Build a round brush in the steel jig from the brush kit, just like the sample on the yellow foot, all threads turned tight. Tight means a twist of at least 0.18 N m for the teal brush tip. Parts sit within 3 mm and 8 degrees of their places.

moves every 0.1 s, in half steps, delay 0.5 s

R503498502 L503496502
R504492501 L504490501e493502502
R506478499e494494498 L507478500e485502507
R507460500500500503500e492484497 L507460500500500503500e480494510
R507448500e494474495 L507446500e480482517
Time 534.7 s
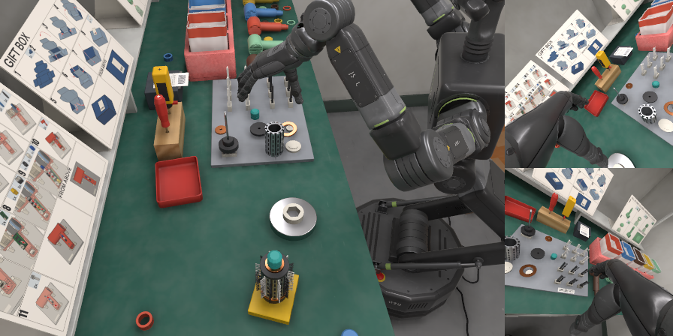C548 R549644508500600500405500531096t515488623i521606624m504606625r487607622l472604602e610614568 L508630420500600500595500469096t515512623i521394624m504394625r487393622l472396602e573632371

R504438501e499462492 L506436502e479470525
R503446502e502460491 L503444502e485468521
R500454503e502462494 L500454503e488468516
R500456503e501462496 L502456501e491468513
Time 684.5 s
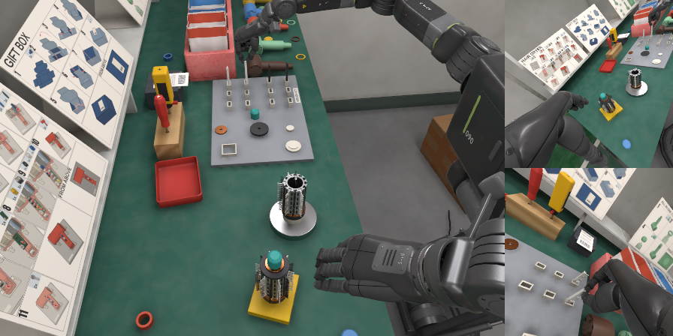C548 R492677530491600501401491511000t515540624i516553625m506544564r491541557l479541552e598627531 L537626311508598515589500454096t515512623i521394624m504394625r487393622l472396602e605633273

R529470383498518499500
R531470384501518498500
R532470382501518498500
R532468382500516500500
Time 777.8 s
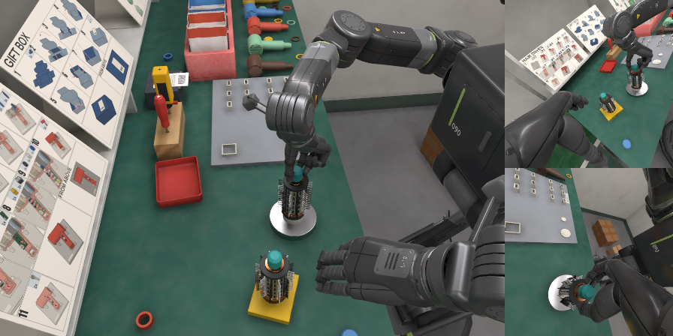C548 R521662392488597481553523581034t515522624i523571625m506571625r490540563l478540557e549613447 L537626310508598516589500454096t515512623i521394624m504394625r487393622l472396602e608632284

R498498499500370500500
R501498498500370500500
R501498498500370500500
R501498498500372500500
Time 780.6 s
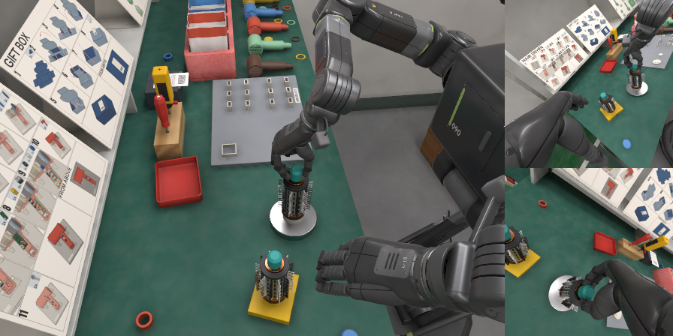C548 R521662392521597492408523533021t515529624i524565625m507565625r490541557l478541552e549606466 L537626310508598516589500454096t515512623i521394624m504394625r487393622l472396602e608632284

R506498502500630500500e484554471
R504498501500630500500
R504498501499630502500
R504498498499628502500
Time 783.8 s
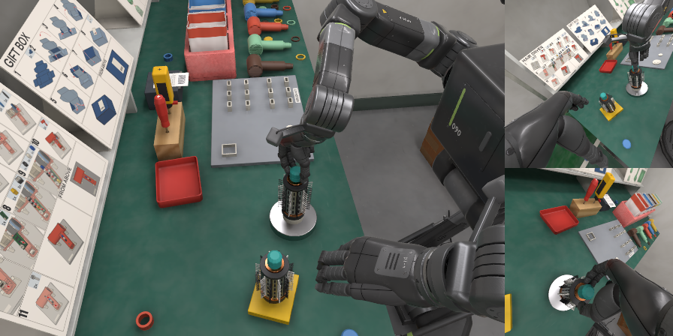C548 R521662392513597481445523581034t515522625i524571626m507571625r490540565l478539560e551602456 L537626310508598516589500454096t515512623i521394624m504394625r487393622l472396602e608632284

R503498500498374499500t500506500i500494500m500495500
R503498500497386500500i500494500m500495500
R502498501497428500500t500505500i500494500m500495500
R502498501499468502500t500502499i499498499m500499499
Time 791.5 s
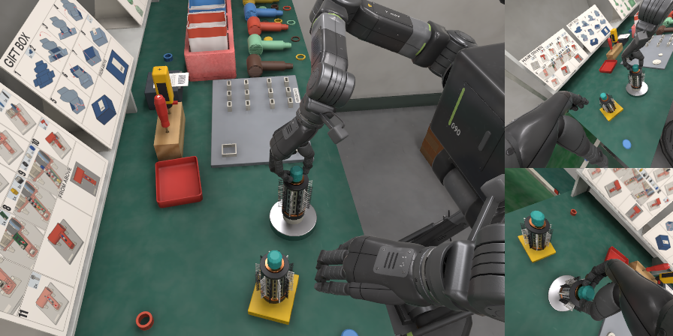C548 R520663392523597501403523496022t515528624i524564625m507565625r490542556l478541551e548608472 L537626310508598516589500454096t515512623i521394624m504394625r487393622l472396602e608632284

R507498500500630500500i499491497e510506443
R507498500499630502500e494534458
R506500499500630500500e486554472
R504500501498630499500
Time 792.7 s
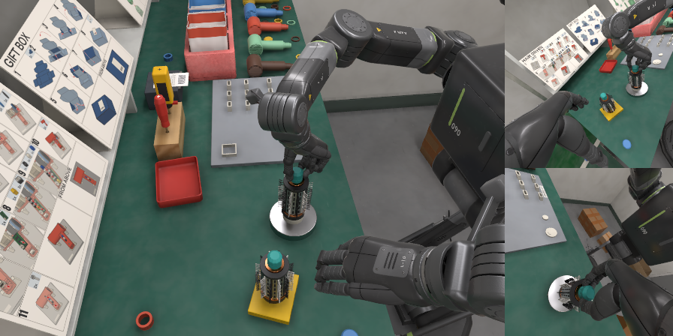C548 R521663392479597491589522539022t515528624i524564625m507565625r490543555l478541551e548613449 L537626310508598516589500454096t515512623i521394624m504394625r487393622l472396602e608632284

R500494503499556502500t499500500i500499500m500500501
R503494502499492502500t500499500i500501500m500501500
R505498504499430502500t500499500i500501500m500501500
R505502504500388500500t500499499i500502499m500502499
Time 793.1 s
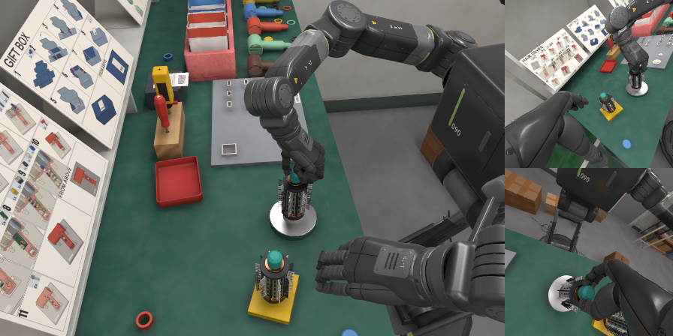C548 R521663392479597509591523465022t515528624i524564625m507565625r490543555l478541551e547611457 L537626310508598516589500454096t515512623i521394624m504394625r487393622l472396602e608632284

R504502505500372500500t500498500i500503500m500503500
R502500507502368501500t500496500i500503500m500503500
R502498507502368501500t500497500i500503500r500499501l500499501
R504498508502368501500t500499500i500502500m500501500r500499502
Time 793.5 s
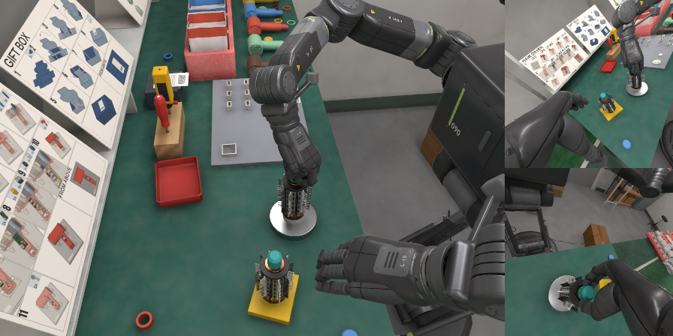C548 R520662392484597516569523431025t515526624i524565625m507567626r490543555l478541551e548609465 L537626310508598516589500454096t515512623i521394624m504394625r487393622l472396602e608632284

R501498508502368501500r500499503l500500502
R500498507502370501500m500501500r500499504l501499503
R498498506502370501500i499501500l501499506e510474497
R499498504502370501500r500497504e520446507
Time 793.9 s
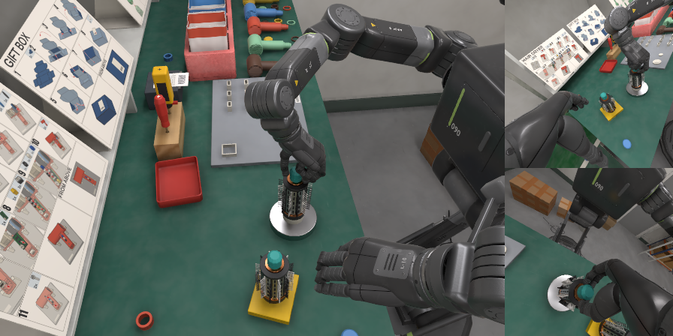C548 R520663392477597499597523501030t515524624i524568625m507569625r490543555l478541551e547613453 L537626310508598516589500454096t515512623i521394624m504394625r487393622l472396602e608632284

R498498506502368501500r500498504e520440520
R498498506503368500500l500500502
R498498503501370498500
R497498500500370500500r500501501
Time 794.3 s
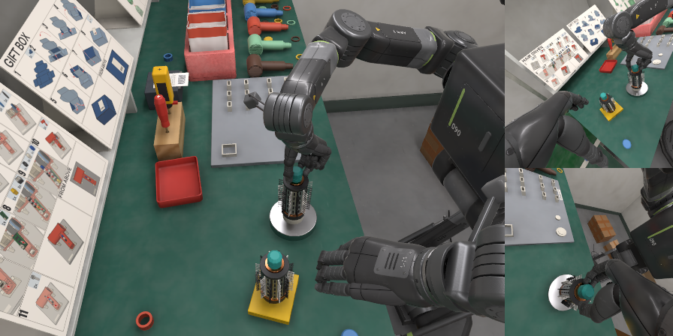C548 R521663392486597481560523576033t515523624i524570625m507570625r490542559l478540553e549613447 L537626310508598516589500454096t515512623i521394624m504394625r487393622l472396602e608632284

R497498500500370500500r500501501
R500496500500370500500
R500498500500370500500
R501498498500370500500t500505500i500496500m500496500r500500501l500500501
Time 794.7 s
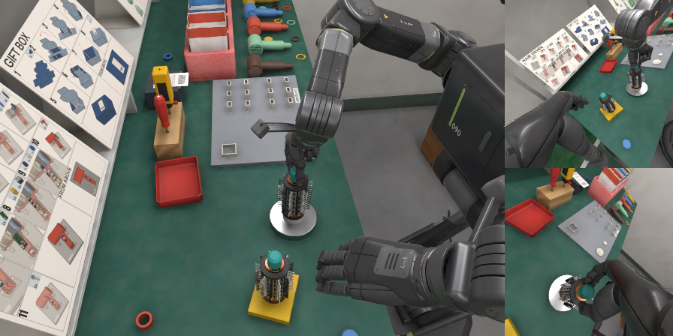C548 R521663392505597478478522595033t515523624i523571625m507571625r490539564l479539558e552604451 L537626310508598516589500454096t515512623i521394624m504394625r487393622l472396602e608632284

R503498500500370500500
R503498500497396500500i500496500m500495500
R502498501497442500500t500504500i500496500m500495500
Rt500499500i500496500m499500500
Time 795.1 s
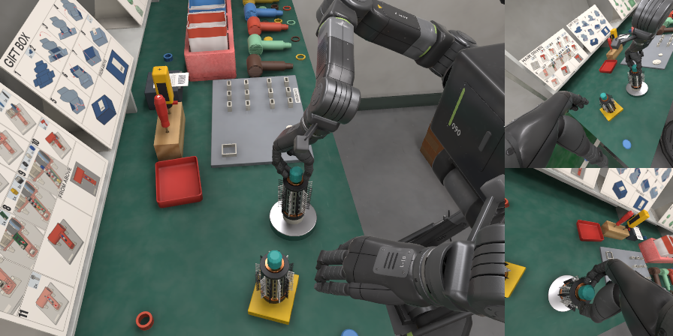C548 R520663392521597490413523544033t515523624i523571625m507571625r490540565l478539559e550604464 L537626310508598516589500454096t515512623i521394624m504394625r487393622l472396602e608632284

Rt500502500i500499500m500499500
Rt500509498i500497499m500497499r500500499l501500498
R502498504t501516495i499495498m500493497r500500497
Rt501515496i499494498l501500497
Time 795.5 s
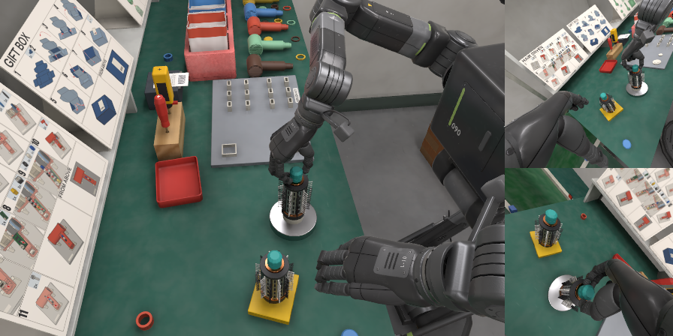C548 R520663392521597509409523464025t515527624i523567625m507567625r490540566l478539560e548610476 L537626310508598516589500454096t515512623i521394624m504394625r487393622l472396602e608632284

Rt501514496i499492498m499492497r500500497
Rr500500497l501500498
Rt501514496r500500497l500500498
R503498502500526500500t501515496m500492497r500500497l500500498
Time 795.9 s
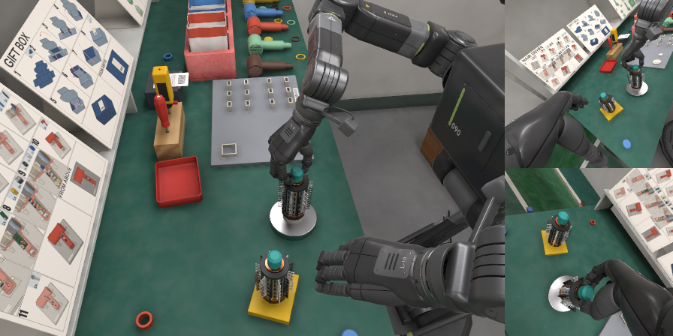C548 R520663392520597510413522457024t515527624i524566625m506565625r490540565l478539559e547611477 L537626310508598516589500454096t515512623i521394624m504394625r487393622l472396602e608632284

R502498504500574500500i499492498r500500497l500500498
R502498507501612498500t502516495m500491497l500501498
R502498507501628498500r500501498l500501498
R504498505500630500500e512474427
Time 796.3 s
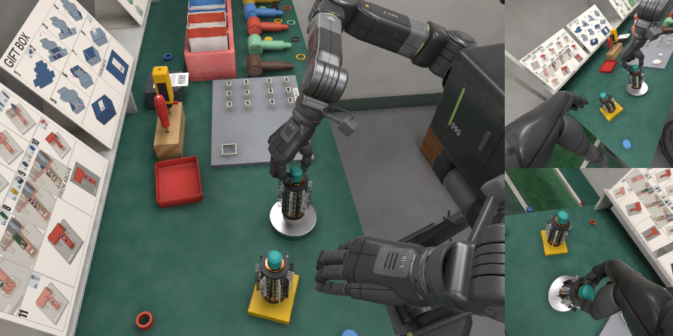C548 R520663392520597510413522457021t515529624i524566625m506565625r490540562l479540556e547611477 L537626310508598516589500454096t515512623i521394624m504394625r487393622l472396602e608632284

R505498506502632501500
R506498505500630500500r499501499l500501499
R506498505501632498500
R508498503501632498500e507510436
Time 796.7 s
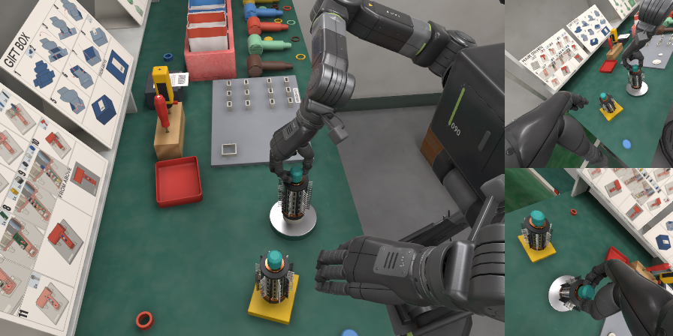C548 R520663392523597501403523496021t515529624i524565625m506565625r491540558l479540553e548607472 L537626310508598516589500454096t515512623i521394624m504394625r487393622l472396602e608632284

R508498503501630498500r500502499e508508442
R507498500500630500500e497532460
R504498501499630502500
R504498501500630500500
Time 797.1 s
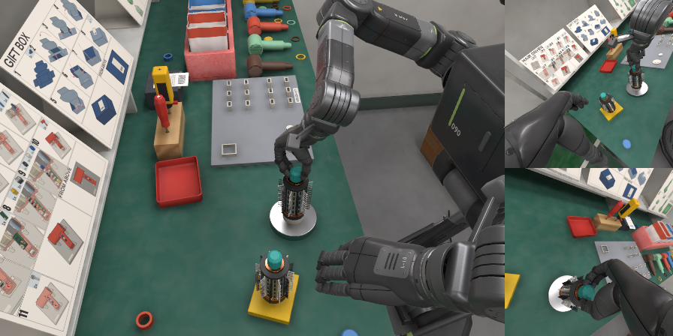C548 R521663392515597483435522573021t515529624i524565625m506565625r490541557l478541552e550604459 L537626310508598516589500454096t515512623i521394624m504394625r487393622l472396602e608632284

R504498501500630500500e489532494
R503498500497630500500
R503498500499630502500
R501498498499630502500e487512545
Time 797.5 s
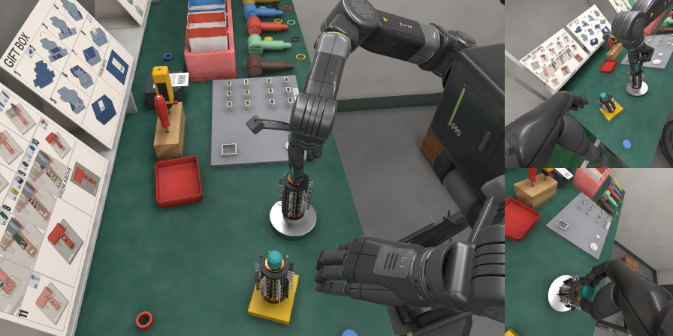C548 R521663392494598479526522594021t515529624i524565625m506565625r490543556l478542551e550609447 L537626310508598516589500454096t515512623i521394624m504394625r487393622l472396602e608632284

R501498498500630500500
R500498500497630500500
R499498502499630502500
R499496502499604502500t502508498i499496499m500496499
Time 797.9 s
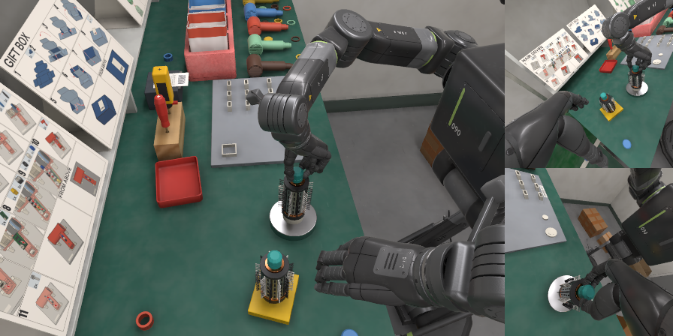C548 R521663392481598489585522548021t515529624i524565625m506565625r490543556l478542551e549613447 L537626310508598516589500454096t515512623i521394624m504394625r487393622l472396602e608632284

R500492503499558502500t500501500i500500501m500499500
R503494502499494502500t500499500i500501500m500501500
R505498504500430500500t500499500i500501500m500502500
R505500504500390500500t500498499i500502499m500502499
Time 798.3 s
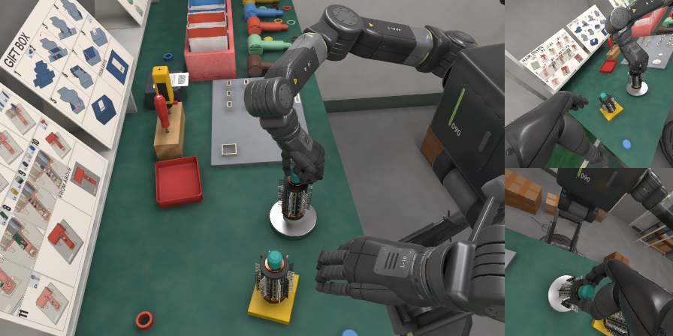C548 R520663392480597511587523456021t515529624i524565625m506565625r490543556l478542551e546613462 L537626310508598516589500454096t515512623i521394624m504394625r487393622l472396602e608632284

R504500505500376500500t500498500i500502500m500503500
R502500507500372500500t500496500i500504500m500503500
R504498508500372500500t500497500
R504498508502372501500i500501500m500502500
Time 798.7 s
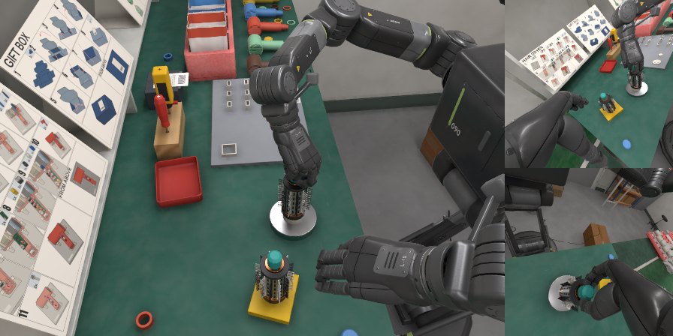C548 R520663392484597516568523431024t515527624i524567626m506566626r490543556l478542551e547612465 L537626310508598516589500454096t515512623i521394624m504394625r487393622l472396602e608632284

R502498507502372501500r500499502l500499501e513486465
R500498507502372501500l500498504
R500498507502374501500e509474494
R499500504502374501500r500500502l501499504e518452506
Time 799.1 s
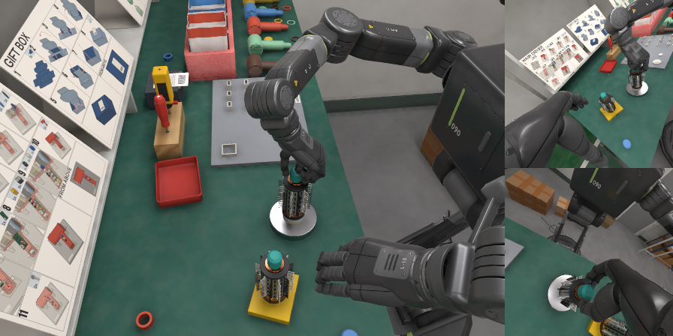C548 R520663392477597500597523498030t515525624i524569626m506569625r490543556l478542551e547616453 L537626310508598516589500454096t515512623i521394624m504394625r487393622l472396602e608632284

R498498506502374501500i500501500e518446516
R498498506502374501500r500500502
R498498503501374498500r500500502l500500501
R497498500501374498500
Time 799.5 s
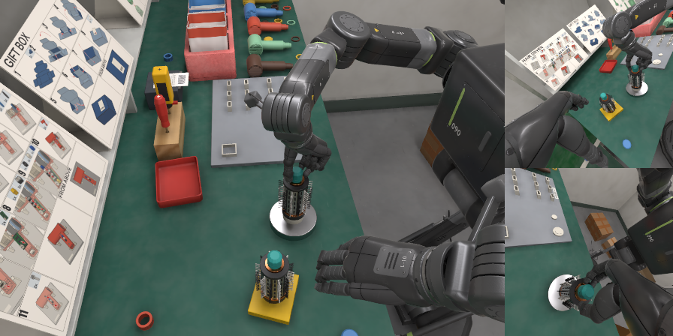C548 R521663392485597482564523573033t515523624i524571625m506571625r490542557l478540553e549614447 L537626310508598516589500454096t515512623i521394624m504394625r487393622l472396602e608632284

R497498500500374500500r500500502e496492556
R500498500500374500500
R502498501500374500500m500502501r500499501e487518568
R500498500500374500500r500499501
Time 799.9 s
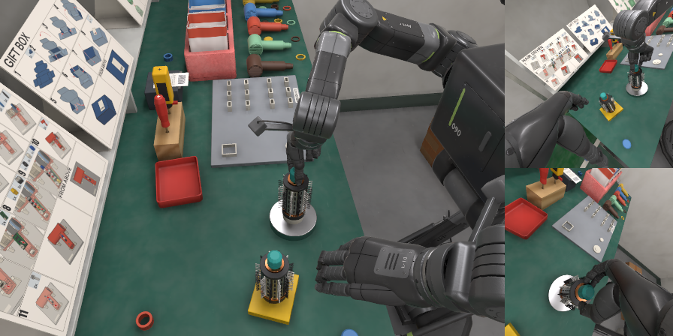C548 R521663392503597478487523596033t515523624i524571626m506570625r490542560l479539556e551605451 L537626310508598516589500454096t515512623i521394624m504394625r487393622l472396602e608632284

R500498500497376500500
R501500498498374499500t500504501i500494500m500495500r500499504l501500502
R504500498500374500500
R503498500499400502500t500504500i500494500m500495500
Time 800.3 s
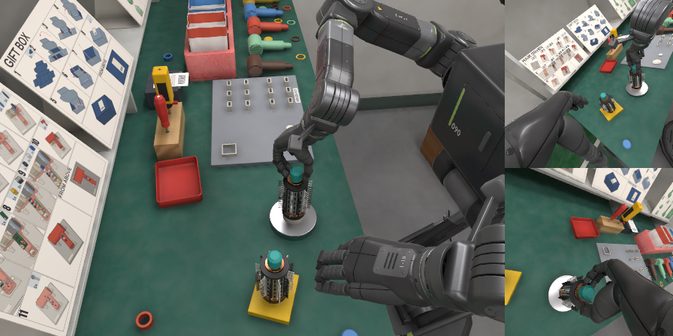C548 R520663392519597488418523553033t515523624i524571626m506571625r490542562l478539557e550604462 L537626310508598516589500454096t515512623i521394624m504394625r487393622l472396602e608632284

R502498501499446502500t500505500i500499500m500495500l500500501
Rt500501500i500499500m500499500
Rt500507499i499496499m500497499r500500499
Rt501513496i499493498m500495497r500500497l500500497
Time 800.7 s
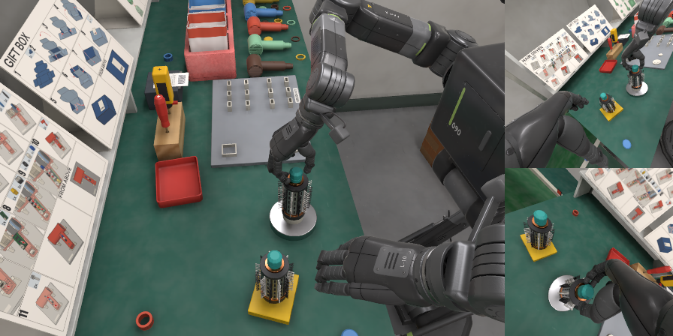C548 R520663392522597507407523473032t515523624i524570626m506570625r490541564l478539558e547610475 L537626310508598516589500454096t515512623i521394624m504394625r487393622l472396602e608632284

R502498504l501500497
R502498504500508500500t501514496i499491498m500494498r500500497
R502498504500548500500t501519494i498488497m500491497r500500497l501501498
R502498507500592500500t501520493i498488496m500490496r500500497l501500498e508464469
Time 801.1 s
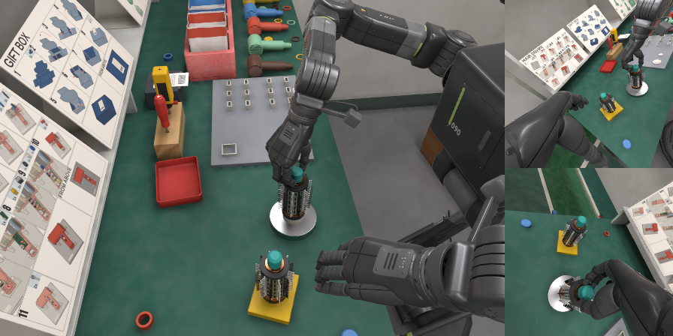C548 R520663392516597516428522434024t515526625i524566626m506565626r490540566l479539560e546615479 L537626310508598516589500454096t515512623i521394624m504394625r487393622l472396602e608632284

R502498507500620500500r500500497l500500498
R502498507501626498500t503520493r500500497l500500498
R504496505501630498500t503523492i497487496m500489496l500500498e511468431
R505496506501628498500t504526491i497485495m500488495r500501497l500501498
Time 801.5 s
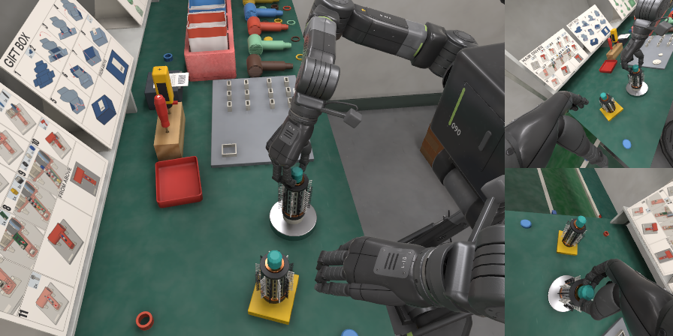C548 R520663392517597514425522438022t515528624i524566626m506565625r490540563l479539557e546614478 L537626310508598516589500454096t515512623i521394624m504394625r487393622l472396602e608632284

R506496505500628500500m499487495l500501498
R506496505500626500500
R508498503500628497500t504526490r499501499l500501499e508500432
R508498503500626497500e516490435
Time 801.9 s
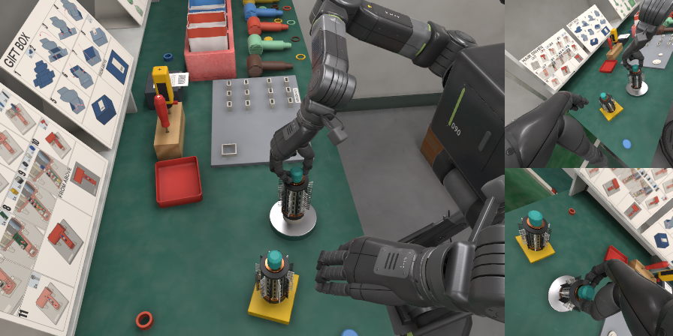C548 R520663392522597500403522498022t514528624i525566625m506565625r491540560l479540554e548609472 L537626310508598516589500454096t515512623i521394624m504394625r487393622l472396602e608632284

R507496500498628499500e513500442
R508496499500626500500i497484495r500502499e494540461
R506496499498626499500e483556473
R504498501498628499500
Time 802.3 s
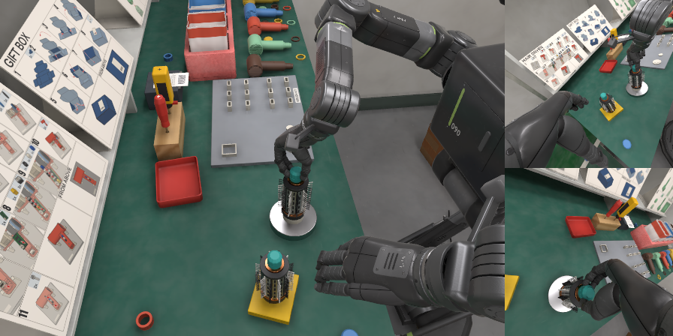C548 R520663392514598483436522574022t514529624i524566625m506565625r491541557l479541552e550606459 L537626310508598516589500454096t515512623i521394624m504394625r487393622l472396602e608632284

R504498501497628500500
R506498499499620502500
R503496500497580500500e496502509
hold
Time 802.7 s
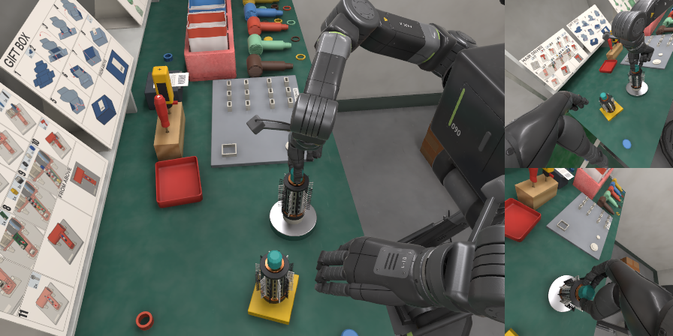C548 R521663392496598478515522596022t514529624i525566626m505565625r490542556l478541551e551607448 L537626310508598516589500454096t515512623i521394624m504394625r487393622l472396602e608632284

Rt508526491m500486494
hold
hold
R503498500498540503500
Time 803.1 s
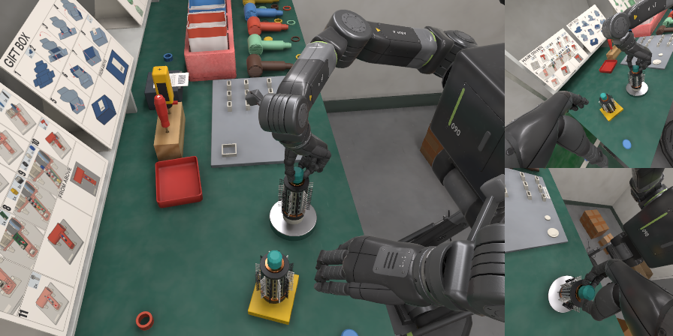C548 R521663392481598489582522552021t512529624i525565626m505565625r490543556l478541551e549613447 L537626310508598516589500454096t515512623i521394624m504394625r487393622l472396602e608632284

R501498498498578503500
R500496500499600502500
R498496499499596502500t510526490
R500496500499564502500
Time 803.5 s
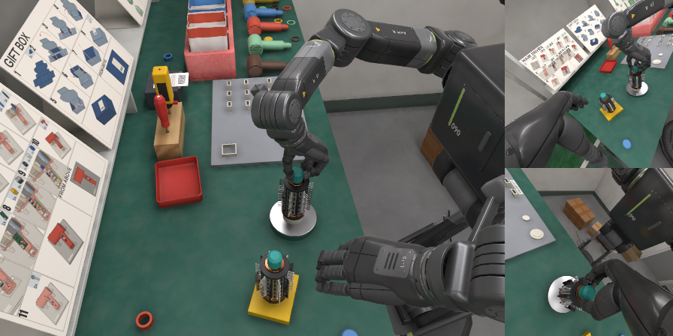C548 R521663392480598492589521540021t512529624i525565626m505565625r490543556l478541551e549613447 L537626310508598516589500454096t515512623i521394624m504394625r487393622l472396602e608632284

R502496501497530500500
hold
R499496502498502503500t511526490i496484494
hold
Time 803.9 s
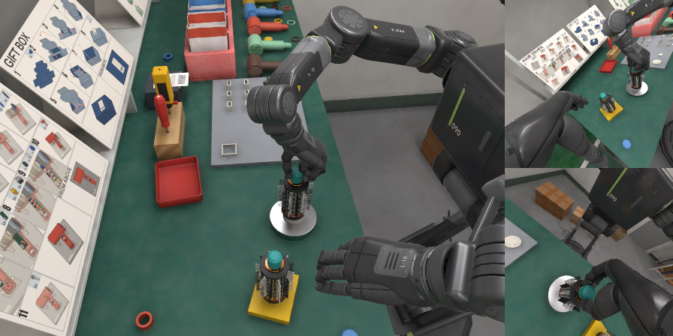C548 R521663392478598501598522501021t512529624i525565626m505565625r490543556l478541551e548613452 L537626310508598516589500454096t515512623i521394624m504394625r487393622l472396602e608632284

Rt512526490
hold
Rt507514496i498492497m500493497
Rt499500500i500499500m500499500
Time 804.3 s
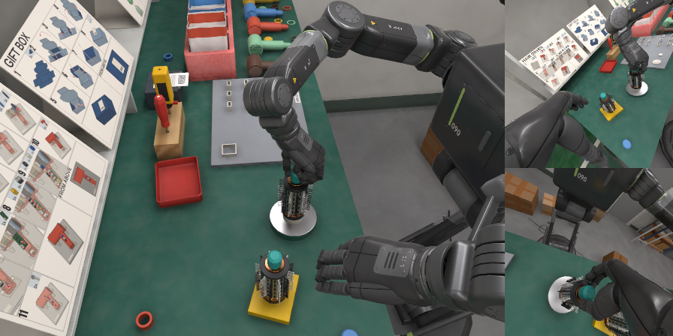C548 R521663392480598507594521473021t511529624i525565626m506565625r490543556l478541551e547613456 L537626310508598516589500454096t515512623i521394624m504394625r487393622l472396602e608632284

Rt500499500i500501500m500501500
Rt500499500i500502500m500502500
Rt501498500i500502500m500503500
Rt500497500i500503500m500503500
Rt502492500i499507500m500507500r500498504l500499501
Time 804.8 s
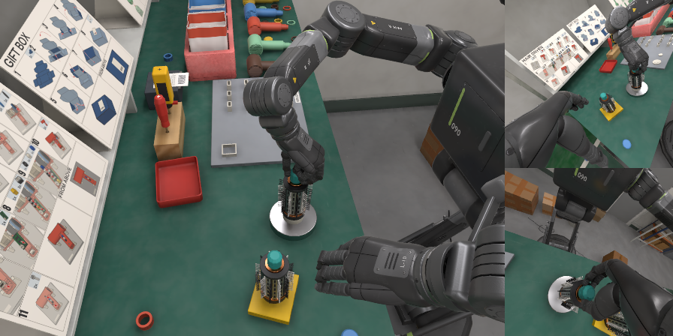C548 R521663392479598507594522473023t511528624i525566625m506566625r490543556l478541551e547613456 L537626310508598516589500454096t515512623i521394624m504394625r487393622l472396602e608632284

Rt503493500r500499503l500498505
Ri499504500r500498507l500499504
hold
R503488502t501496501i499504500m501504500r500500504l501500502
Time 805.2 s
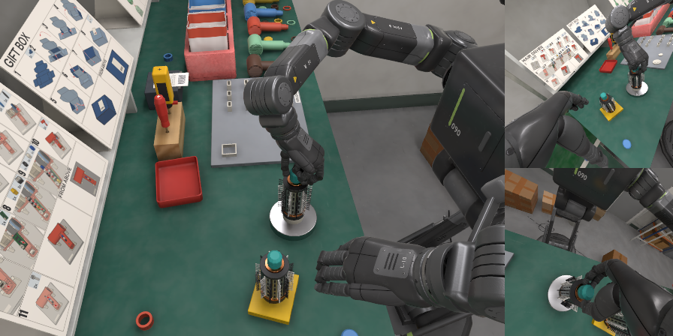C548 R520663392479597506593522472027t511526624i525568626m506568625r490543556l478541551e547612456 L537626310508598516589500454096t515512623i521394624m504394625r487393622l472396602e608632284

R503470502t501491501i499509500m501509500r500500502
R505450506t501486500i500514500m500514500r500500502l500500502
R505438514l500500502
R510434534
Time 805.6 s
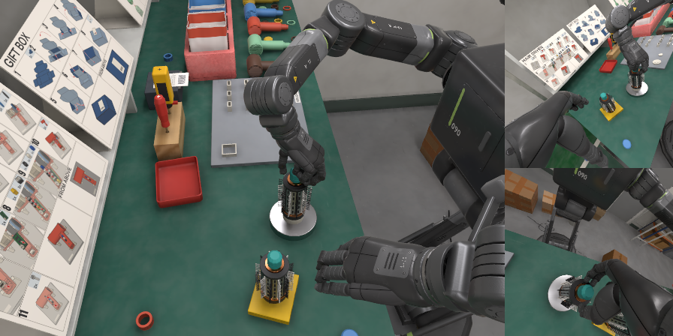C548 R520663392478597506593522472040t514519624i524574626m506575625r490541562l478540555e547612457 L537626310508598516589500454096t515512623i521394624m504394625r487393622l472396602e608632284

R518438563r500500501
R526446583l500500501e512462578
R526454589
R524462579
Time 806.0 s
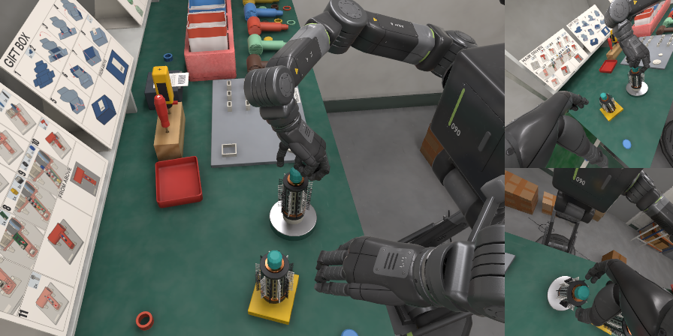C548 R521656392478597506593522472063t515508625i524586626m506586626r490541565l478540557e548610456 L537626310508598516589500454096t515512623i521394624m504394625r487393622l472396602e608632284

R519472561l501499501
R513482537
R507492518
hold
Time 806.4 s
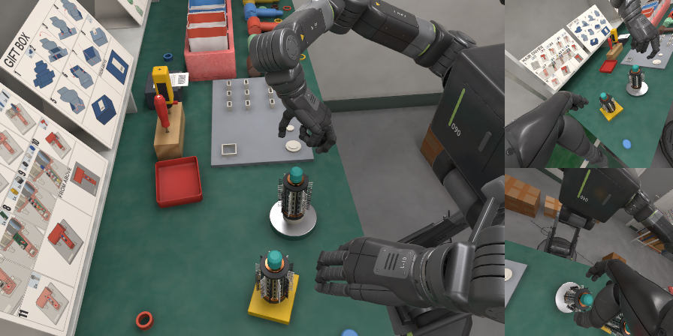C548 R524645404478597506593523472070t515504624i524589626m506589625r490541566l478540559e550603466 L537626310508598516589500454096t515512623i521394624m504394625r487393622l472396602e608632284

hold
hold
hold
hold
